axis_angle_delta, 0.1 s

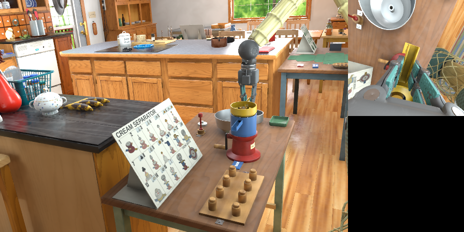R 592 -137 222, 0 0 -100, -100 -5 0, 21. Base. Camera 206 1205 668, 47 -82 -34, -88 -48 -7

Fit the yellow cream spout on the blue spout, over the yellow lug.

position: 0.0 0.1 -0.6; rotation: 0.83 -0.55 0.10 0.2; gripper: 0.0
base: 0.0 0.0 0.0
